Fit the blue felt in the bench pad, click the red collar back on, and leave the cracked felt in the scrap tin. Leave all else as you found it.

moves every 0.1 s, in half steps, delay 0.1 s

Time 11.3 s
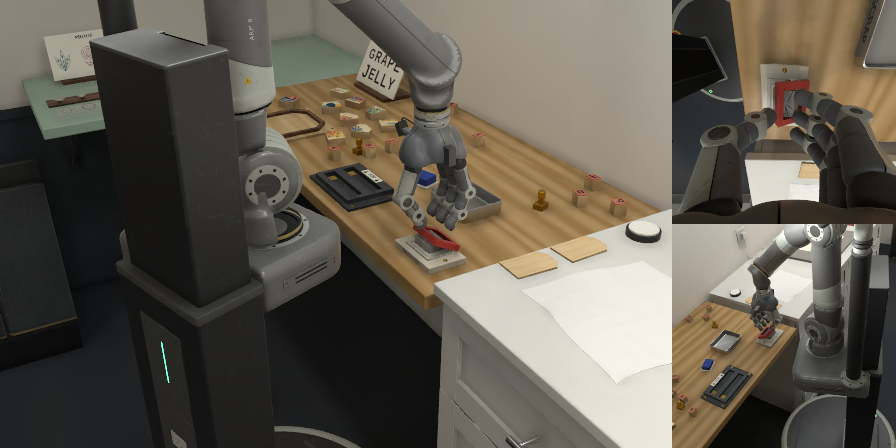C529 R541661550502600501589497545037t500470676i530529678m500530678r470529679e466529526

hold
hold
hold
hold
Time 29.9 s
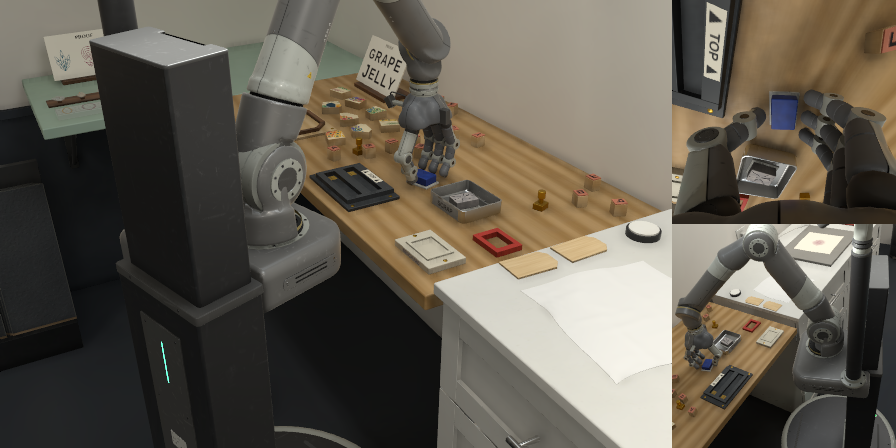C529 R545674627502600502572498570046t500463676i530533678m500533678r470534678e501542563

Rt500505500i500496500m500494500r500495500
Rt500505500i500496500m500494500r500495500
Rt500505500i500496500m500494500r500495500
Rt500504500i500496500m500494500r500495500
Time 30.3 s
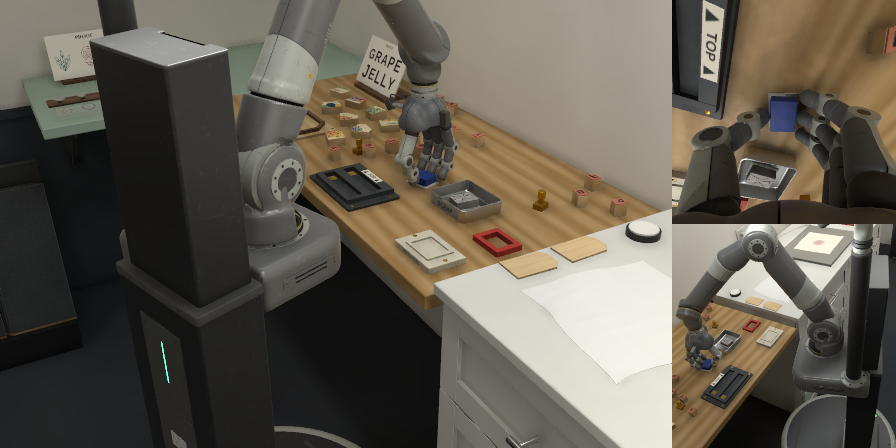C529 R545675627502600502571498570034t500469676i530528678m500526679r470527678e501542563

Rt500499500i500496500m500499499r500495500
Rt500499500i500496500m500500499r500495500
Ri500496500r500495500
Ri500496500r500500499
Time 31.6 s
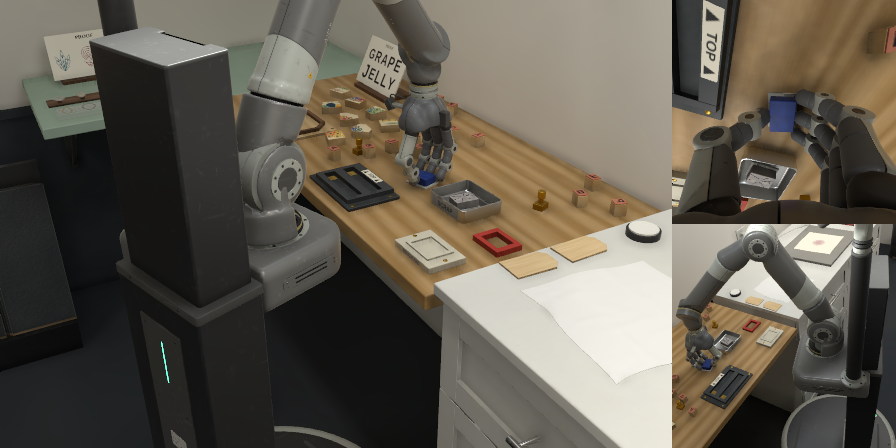C529 R545675627502600502571498570032t500470676i530523678m500525678r470522678e501542563

R500460493500502500500
R498442469500506500500
R498436441500510500500
R496452414500512500500
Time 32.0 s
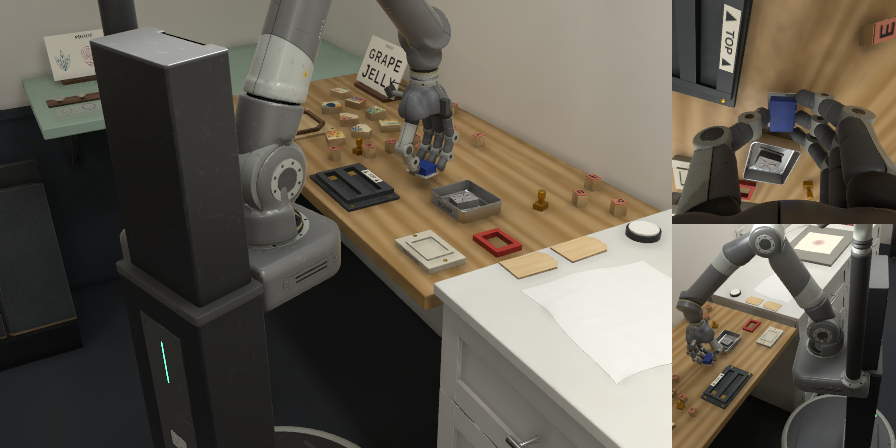C529 R545665622502600502574497568032t500470676i530523678m500525678r470522678e497539558

R494476396498512501500t500507498i500496499m500496499
R496494391498512501500t500508498r500495498
R495500389498512501500t500509498
R495500389498512501500
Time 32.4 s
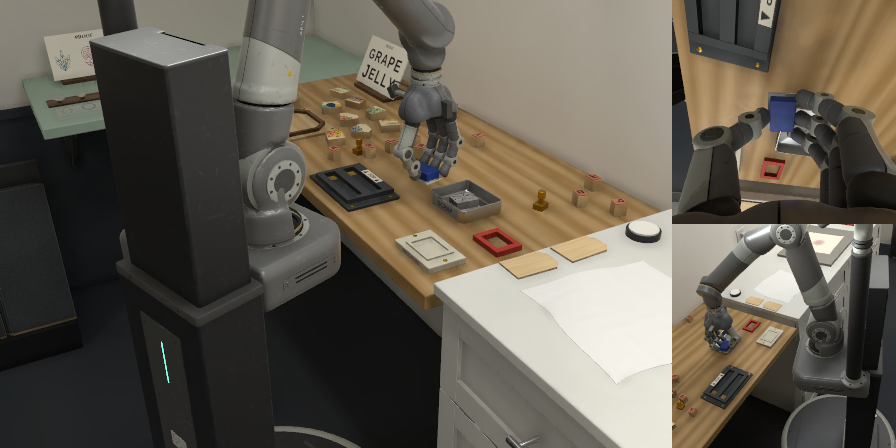C529 R544660599502600502579497561031t500470676i530523678m500524678r470522678e487532544

R493500390498512501500i500496499m500496499r500495499
R493500390498512501500t500508498
R493500390498512501500
R494502392498512501500
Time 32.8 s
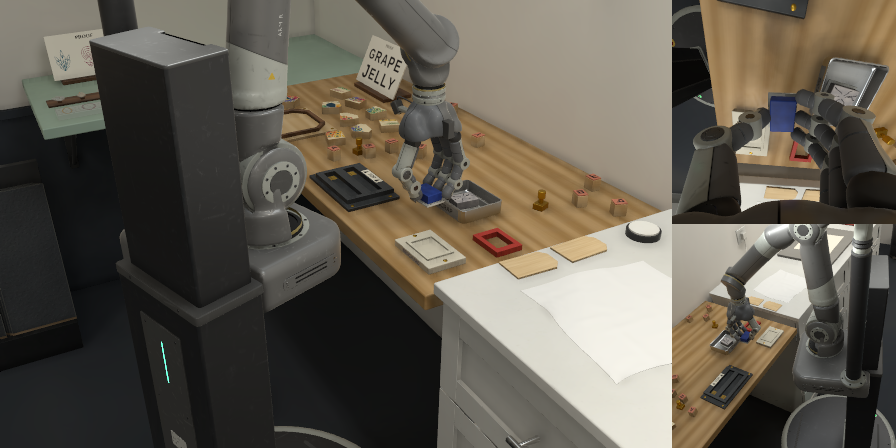C529 R543660575502600502585497553031t500470676i530523678m500524678r470522678e478530532

R496506395498510501500
R495514410497508499500
R496520430497508499500
R500524461
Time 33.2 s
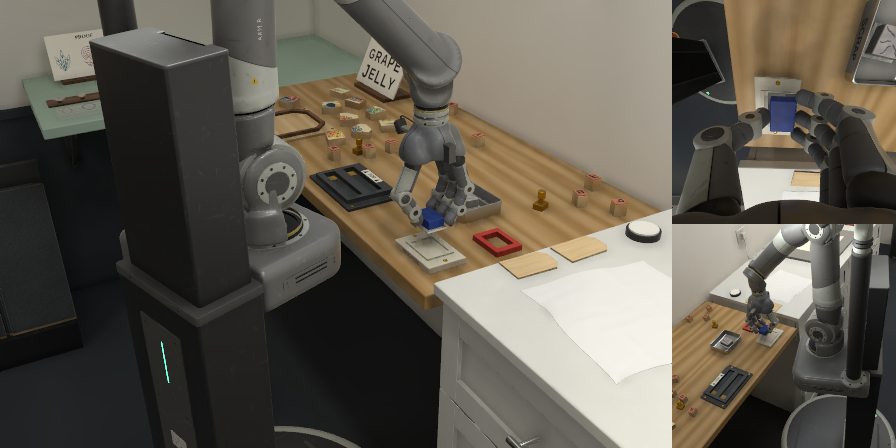C529 R541662553502600502589497546031t500470676i530523678m500524678r470522678e470529525

R500524484498502501500
R500514496
hold
hold
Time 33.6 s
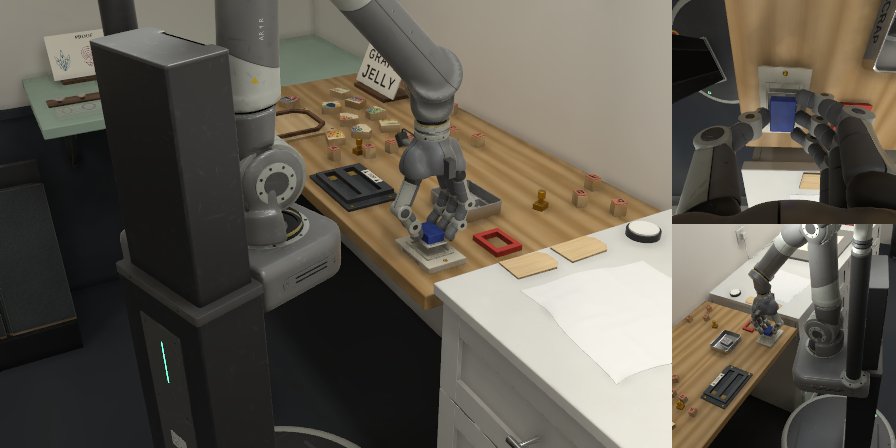C529 R541666550502600501589498545031t500470676i530523678m500524678r470522678e472529526

hold
hold
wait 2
R503510501499500498500
R503516501
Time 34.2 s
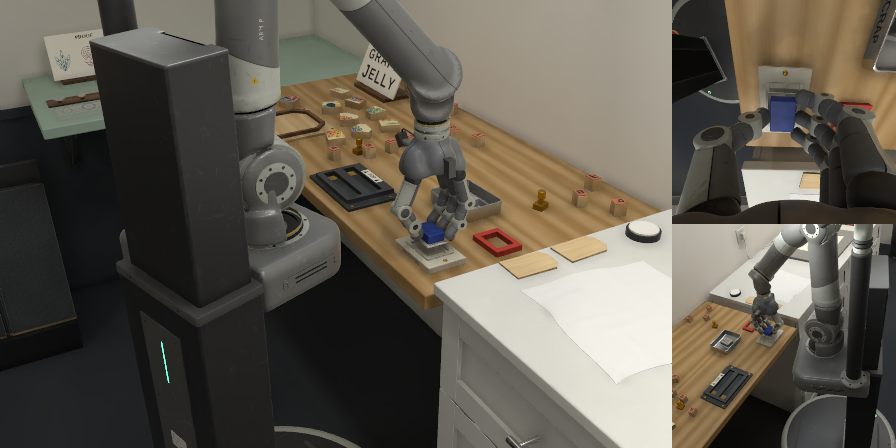C529 R541666550502600501589498545031t500470676i530523678m500524678r470522678e472529526

R501516502501500497500
R500514500
R499512498
R500512500
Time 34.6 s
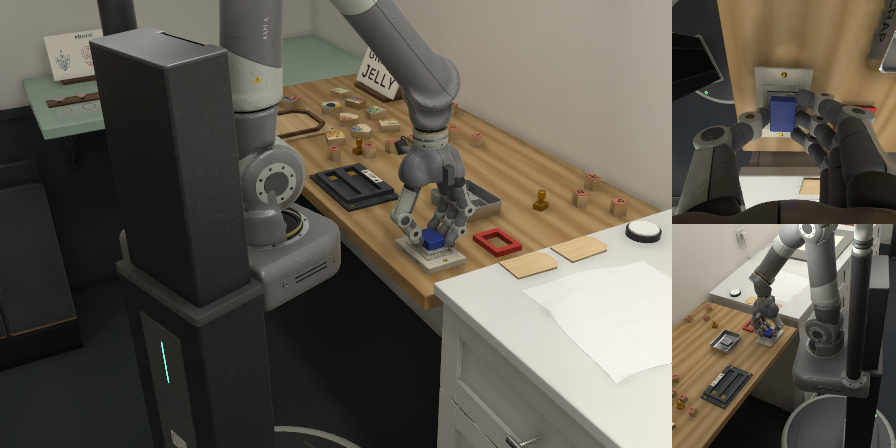C529 R541670550503600501589496545031t500470676i530523678m500524678r470522678e474529527

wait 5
Rt500504499i500498499m500498499r500497499
Rt500500499i500499500m500499500r500499500
Rt500498500i500502500m500502500r500502500
Rt500497500i500503500m500503500r500503500
Rt500497500i500504500m500504500r500504500
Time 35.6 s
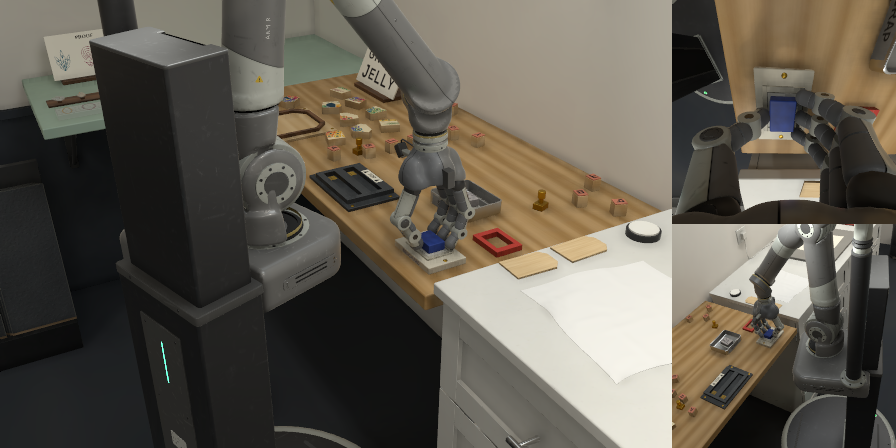C529 R541671550503600501589496545033t500469676i530524678m500525678r470523678e475529528

Rt500497500
Rt500498500i500504500m500503500r500506500
Rt500501500i500504500
Rt500501500m500502500
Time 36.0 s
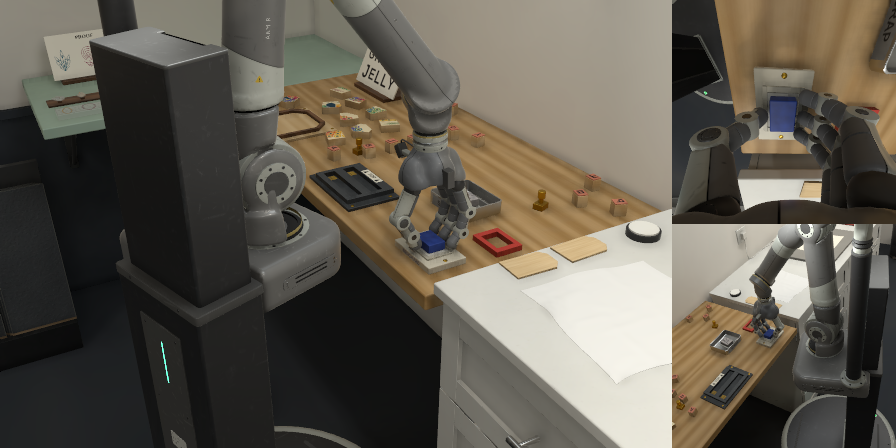C529 R541671550503600501589496545040t500466676i530528678m500529678r470527678e475529528

hold
hold
R500486500t500492500i500509500m500509500r500509499
R505470501t500483500i500517500m500517500r500517499
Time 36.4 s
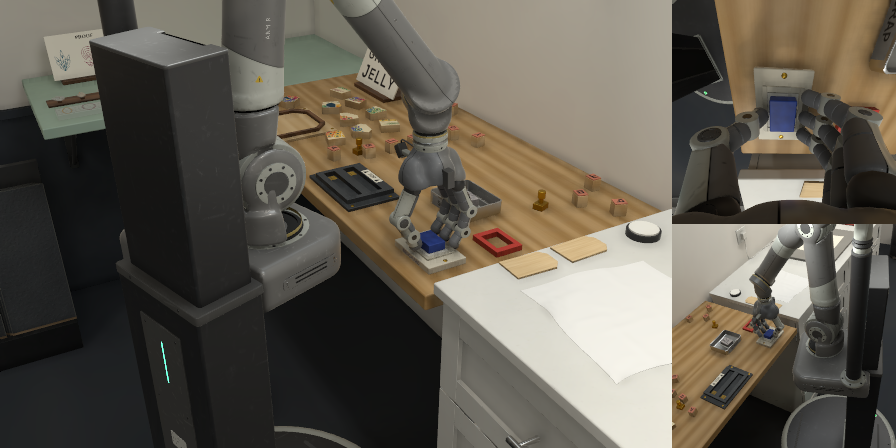C529 R541671550503600501589496545041t500466676i530531678m500531678r470531678e475529528

R529460506t500480500i500520500m500520500r500521500
R556460511499500503500m500515500
R571474514t500491500
R576488515
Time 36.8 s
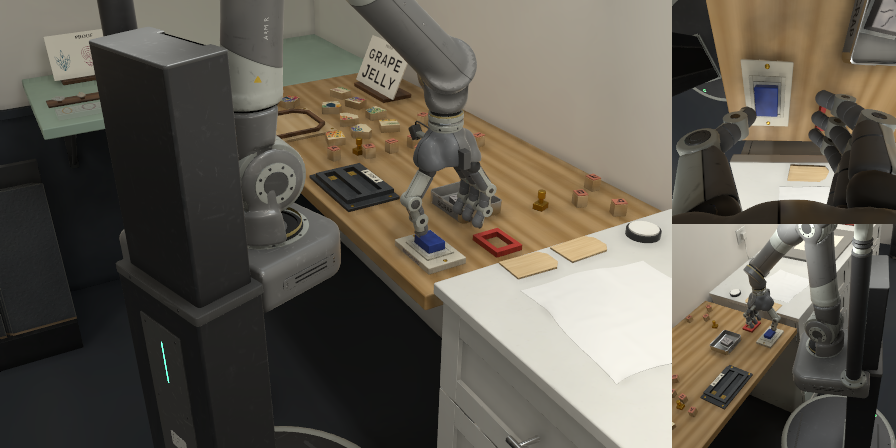C529 R552662552502600501589497545081t500447676i530551678m500551678r470552678e478530529

R575498516
R572502515500500500500
R565506512
R556508511500500500500
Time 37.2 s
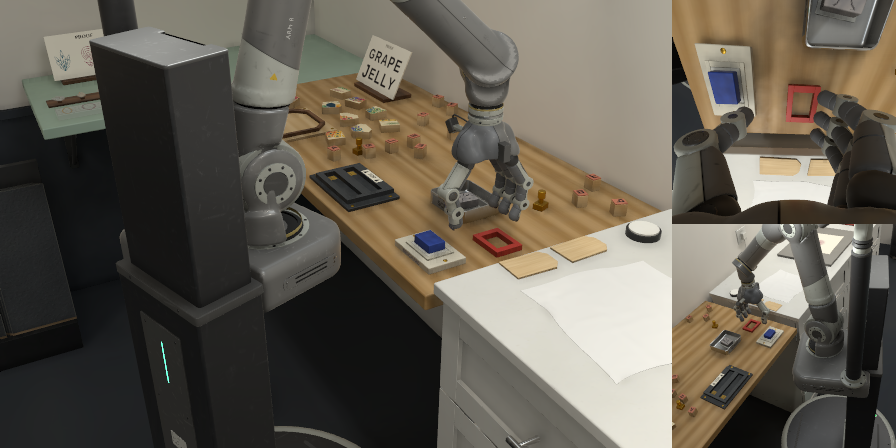C529 R566662555502600501589498545083t500446676i530552678m500552678r470552678e488531534

R537510508
R521512504
hold
R503502501
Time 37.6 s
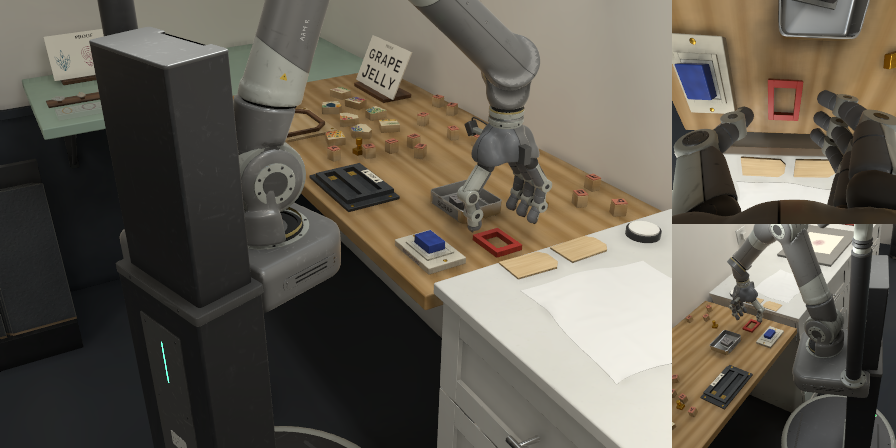C529 R574665556501600501589499545083t500446676i530552678m500552678r470552678e497534538

hold
hold
hold
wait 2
R500514500t500505500i500495500m500495500r500495500
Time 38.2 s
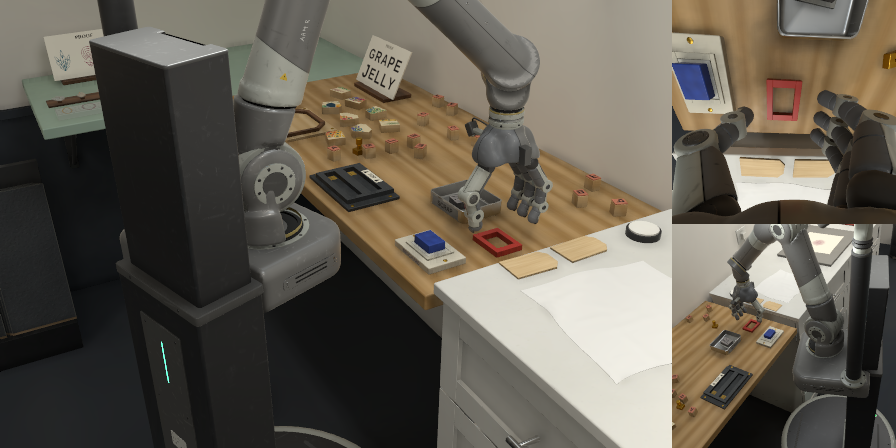C529 R574665557502600501589498545083t500446676i530552678m500552678r470552678e497534538

R500528500
R501540502500502500500t500505500i500495500m500495500r500495500
R500544500t500505500i500495500m500495500r500495500
R500536500500500500500t500505500i500495500m500495500r500495500
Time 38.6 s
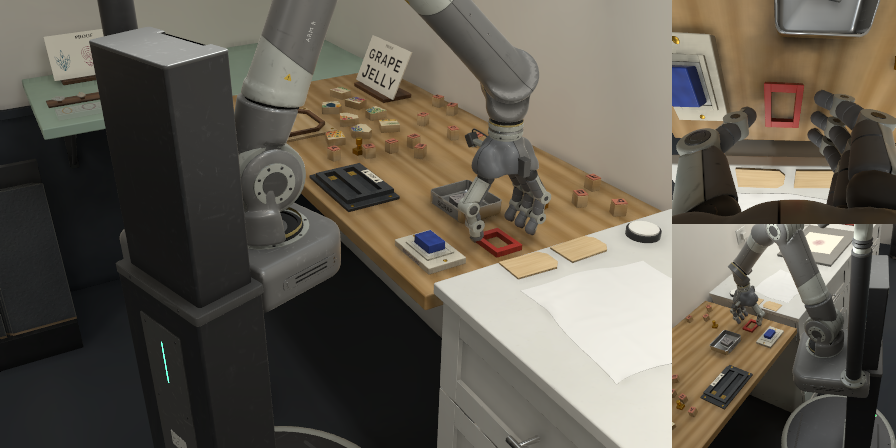C529 R574671557502600501590498544074t500450676i530547678m500548678r470548678e501535540

R500524500t500505500i500495500m500495500r500495500
Rt500505500i500495500m500495500r500495500
Rt500505500i500495500m500495500r500495500
Rt500505500i500495500m500495500r500495500
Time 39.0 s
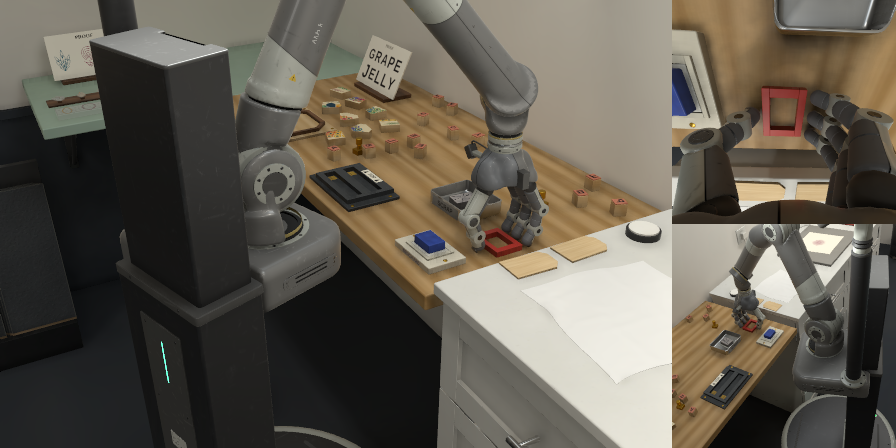C529 R574676557501600501590498544063t500455676i530542678m500542678r470542678e504537542

R500500500t500505500i500495500m500495500r500495500
Rt500505500i500495500m500495500r500495500
Rt500505500i500495500m500495500r500494500
Rt500501500i500499500m500499500r500499500
Rt500507498i500497499m500497499r500497499
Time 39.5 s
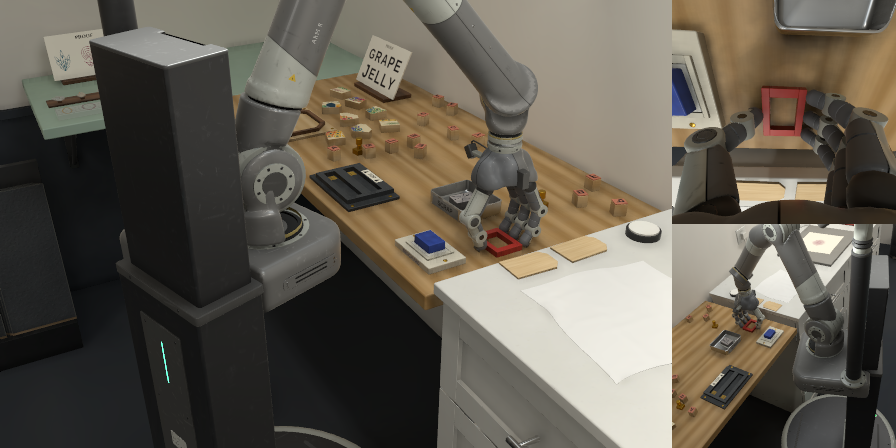C529 R574676557502600501590498544054t500459676i530536678m500537678r470537679e504537542

Rt500514497i500494499m500494499r500494499
Rt500518495i500492498m500492498r500491498
Rt500517496m500492498
Rt500517496i500490498m500490498r500490498
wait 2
R498484501m500491498
R495464499
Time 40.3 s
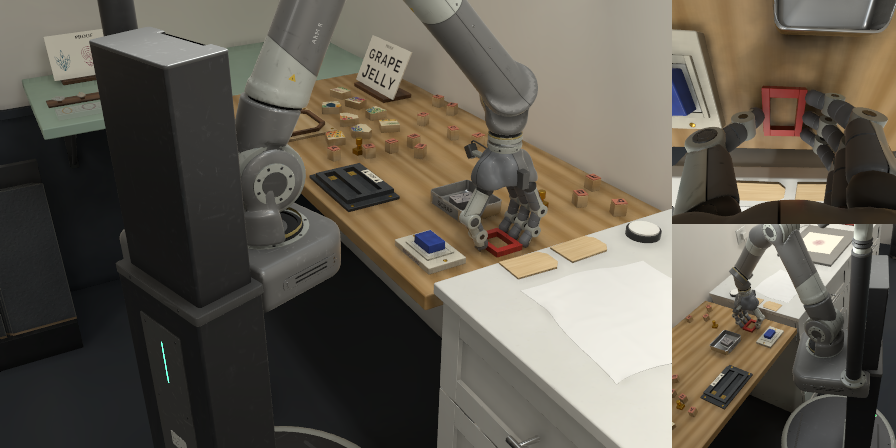C529 R574675557501600501590498544052t500461675i530536678m500536678r470536678e504537542

R478444494
R454434490
R428448485
R413470482
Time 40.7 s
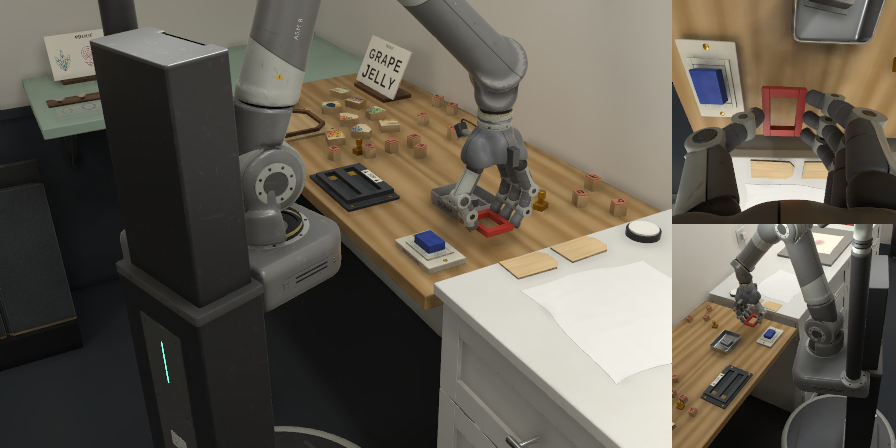C529 R567663555502600501590498544052t500461675i530536678m500536678r470536678e493533537

R417488482
R427500483
R435506485
R442508488
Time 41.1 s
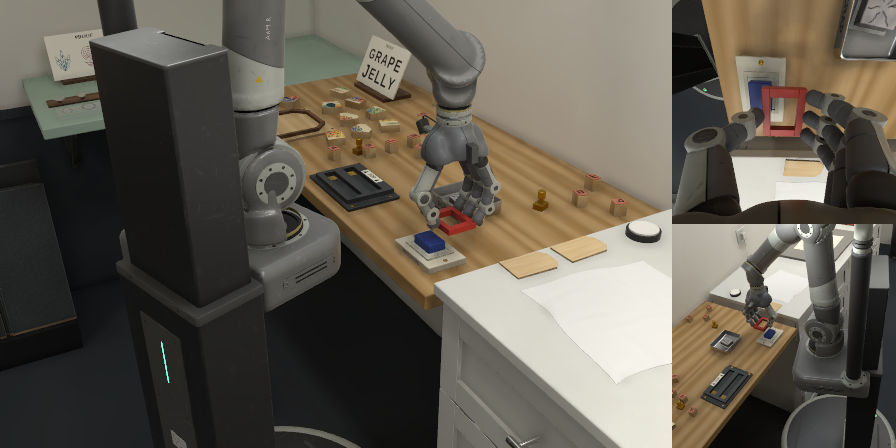C529 R547661551502600501590498544052t500461675i530536678m500536678r470536678e473529526

R458510492
R476512495
R492508498
hold
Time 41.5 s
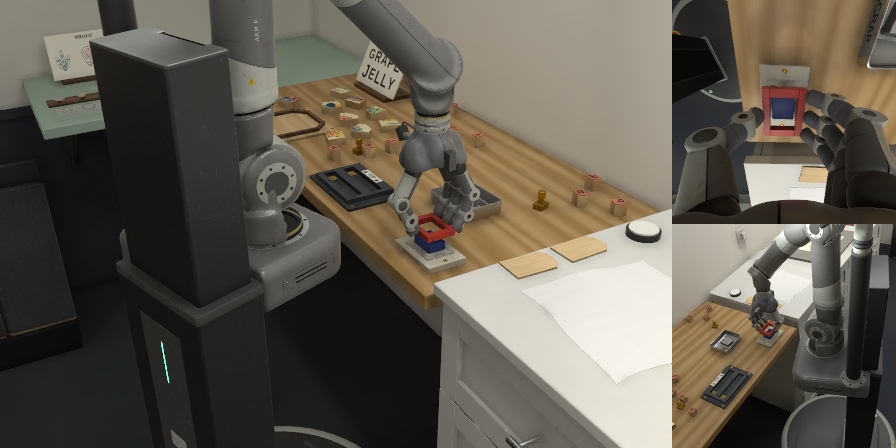C529 R541663550502600501590498544052t500461675i530536678m500536678r470536678e469529524

hold
hold
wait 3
R500508500
R501516502
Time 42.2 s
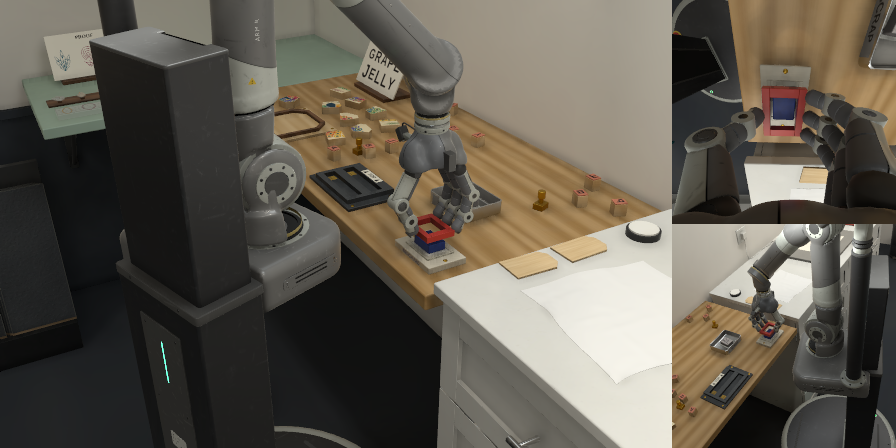C529 R541663549502600501590498544052t500461675i530536678m500536678r470536678e470529525

R501516502
R500512500502498499500
R499512498
R500510500
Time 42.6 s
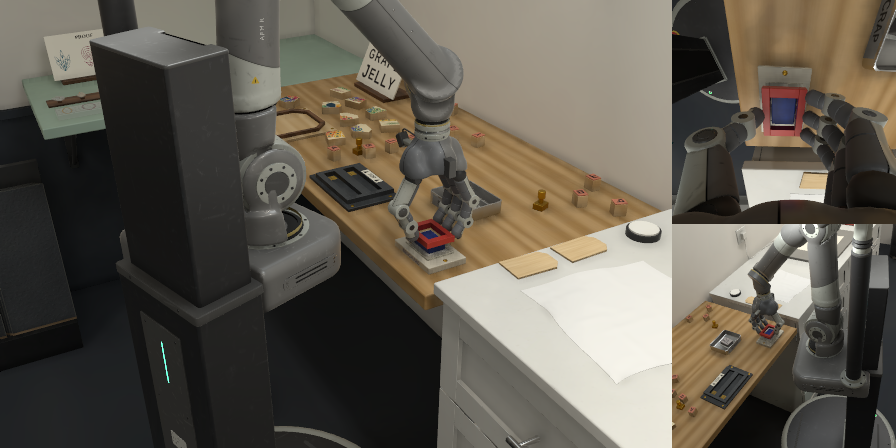C529 R541667550502600501589498545052t500461675i530536678m500536678r470536678e473529526

R500508500
R500504500
hold
hold
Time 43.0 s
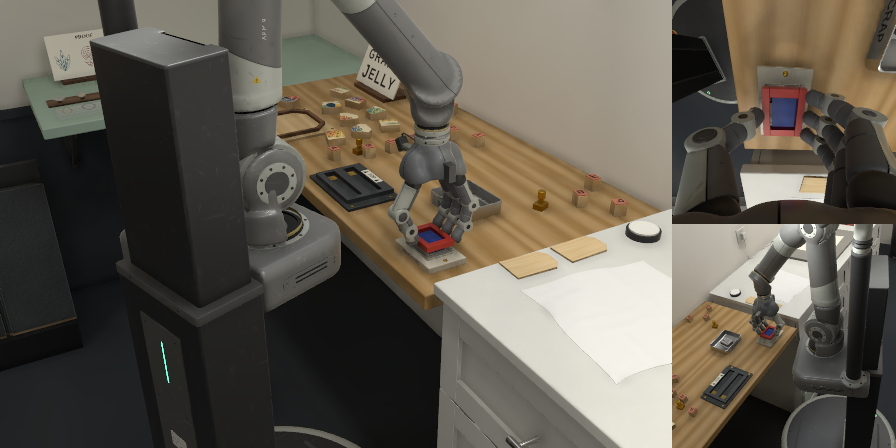C529 R541668550502600501589498545052t500461675i530536678m500536678r470536678e473529527

R500506500
R500512500500502500500
R500514500
R500514500
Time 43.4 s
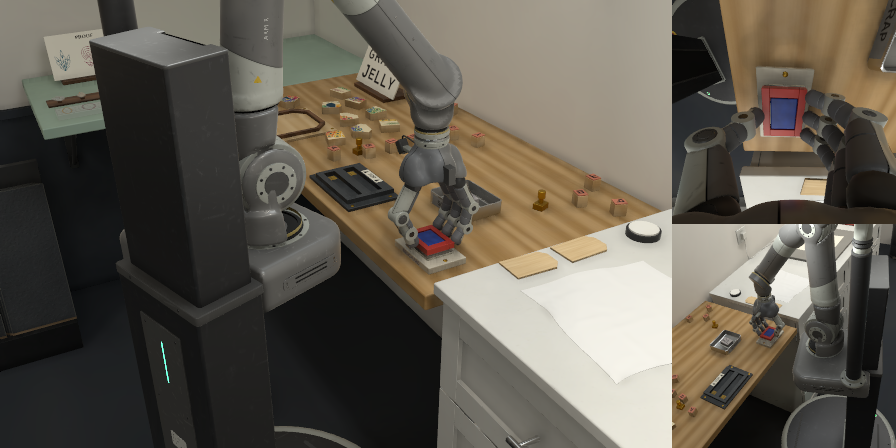C529 R541670550502600501590498544052t500461675i530536678m500536678r470536678e475529527

R500514500
R500514500
R500514500
hold
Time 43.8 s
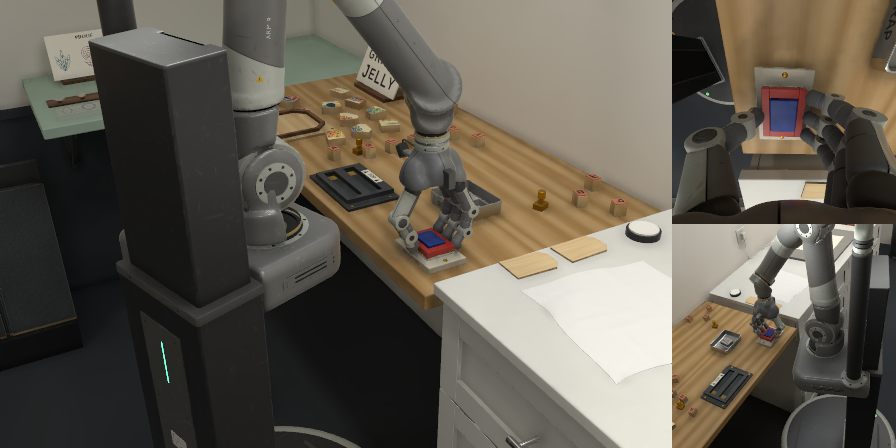C529 R541671550502600501590498544052t500461675i530536678m500536678r470536678e477529528

hold
R500518500t500528492i500486497m500486497r500486497
R500522500t500539486i500479495m500479495r500479495
R498524501t500540485
R498528501t500540485i500479495m500479495r500478495
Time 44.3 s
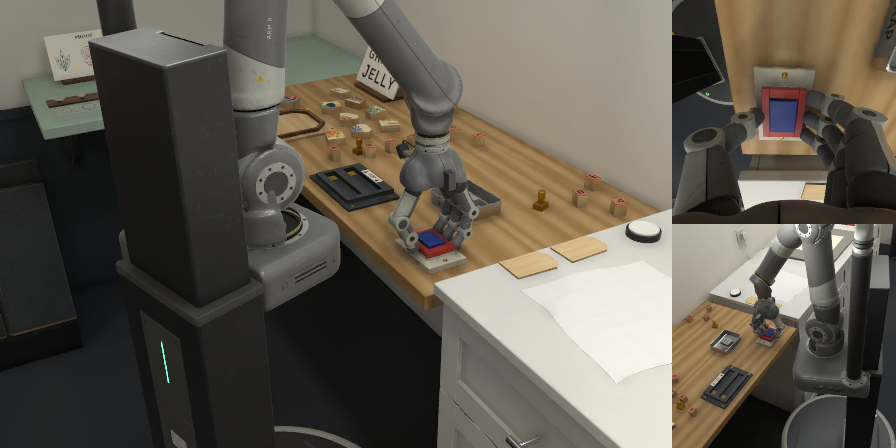C529 R541672550502600501590498544051t500461675i530535677m500536677r470536678e477529529

R500532500
R500534500
hold
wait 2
R498524501t500535488i500482496m500482496r500481495
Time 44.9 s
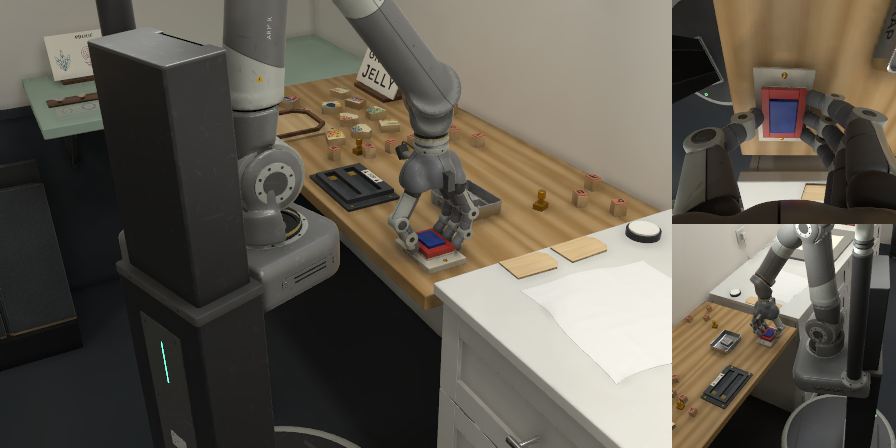C529 R541672550503600502590497544051t500461675i530535677m500535677r470535677e477529529

R498514501t500530491i500485497m500485497r500484497
R498506501t500525494i500488498m500488498r500487498
R498498501498500501500t500522495i500489498m500489498r500489498
R500496500t500520496i500490499m500490499r500489498
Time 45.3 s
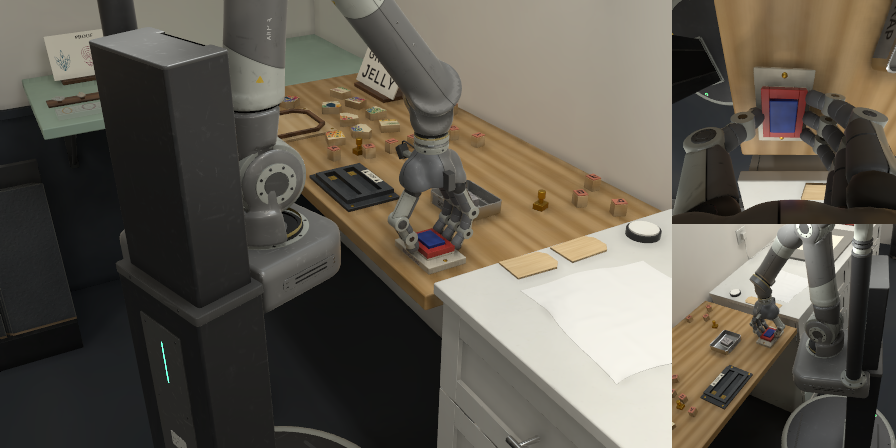C529 R541672550503600502590497544052t500461675i530536677m500536677r470536678e476530528

R500496500t500519496r500490498
Rt500518496i500491498m500491498
Ri500491498m500491498r500491498
Rt500517496
hold
Ri500492498
Rm500492498
R500500500t500516497
hold
Ri500492499m500492499
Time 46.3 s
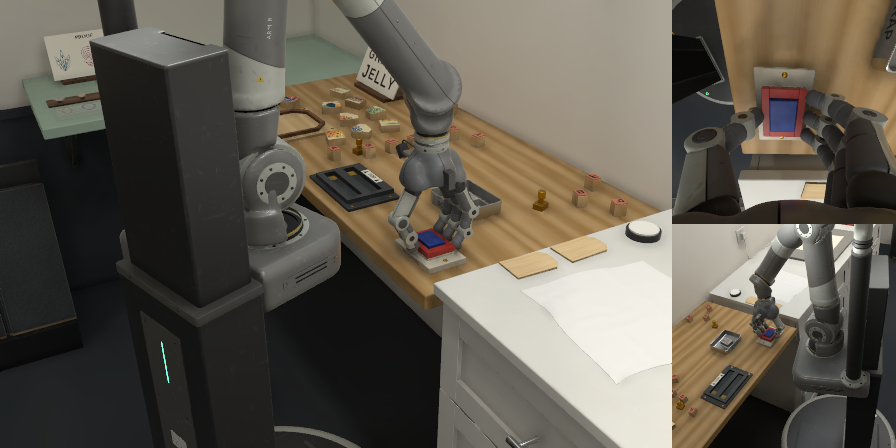C529 R542672550502600501590497544053t500460676i530536678m500536678r470536678e476529528

hold
Rt500514497i500493499m500493499r500493499
Rt500506499i500497500m500497500r500497500
Rt500499500i500501500m500501500r500501500
Rt500498500i500502500m500502500r500502500
Rt500497500i500503500m500503500r500503500
Rt500497500i500503500m500503500r500503500
hold
Rt500499500i500502500m500502500r500503500
Ri500502500m500502500
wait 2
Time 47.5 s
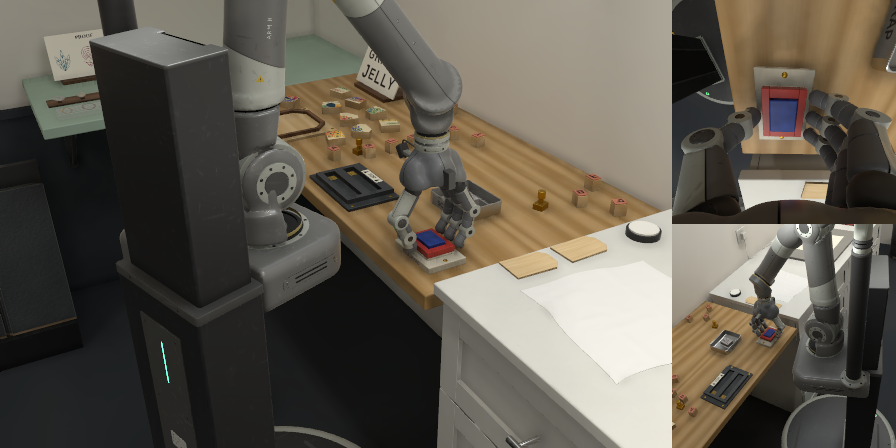C529 R541671550502600501590498544062t500456676i530541678m500541678r470542678e476529528

R500482500t500494500i500507500m500507500r500506500
R500462500t500485500i500515500m500515500r500515500
R497440499t500484500i500516500m500515500r500515500
R498426501i500511500m500511500
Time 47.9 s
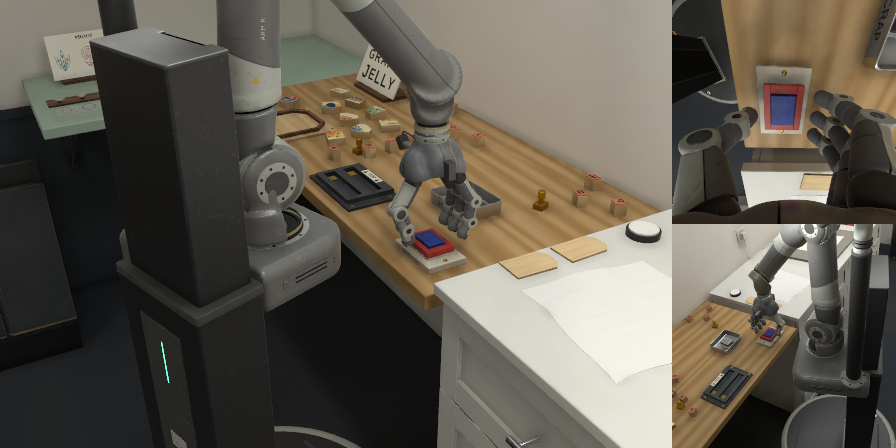C529 R541664550502600501590497544084t500446676i530553678m500553678r470553679e469529524

R500428500t500494500
R502440499
R502458499
R500476500
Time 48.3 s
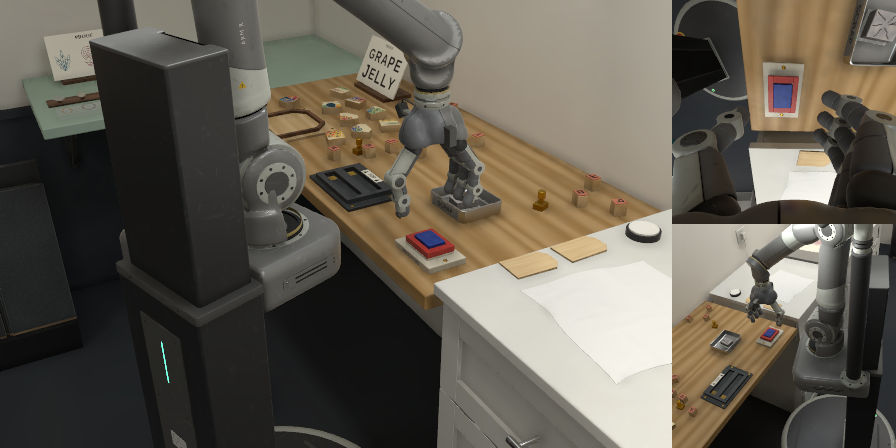C529 R541650550503600501590497544094t500440676i530558678m500558678r470557678e460530519

R500488500
hold
hold
hold
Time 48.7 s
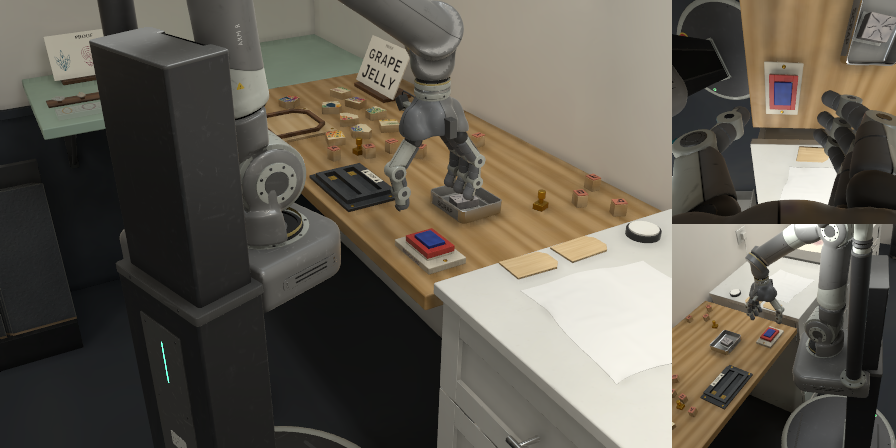C529 R541648550502600501590498544094t500440676i530558678m500558678r470557678e459530519

hold
hold
hold
hold
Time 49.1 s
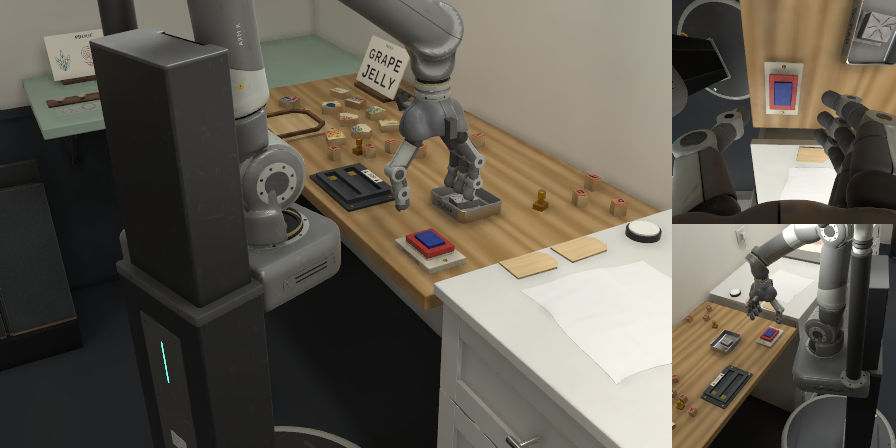C529 R541649550502600501590498544094t500440676i530558678m500558678r470557678e460530519

hold
hold
hold
hold
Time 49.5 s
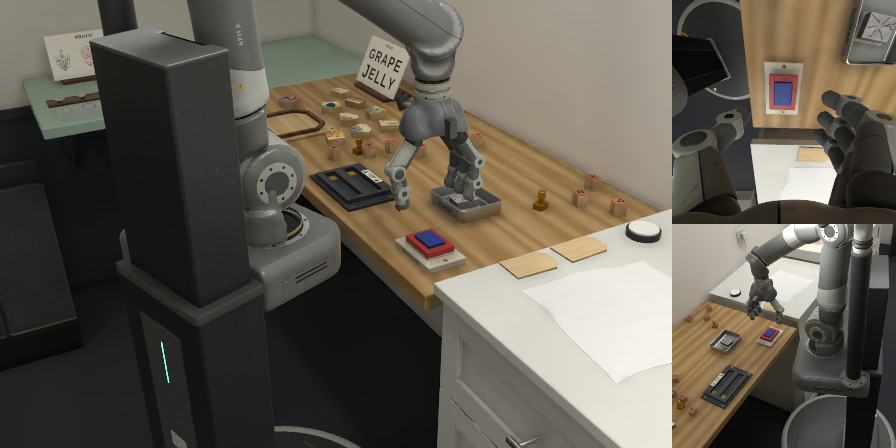C529 R541649550502600501590498544094t500440676i530558678m500558678r470557678e460530519

done
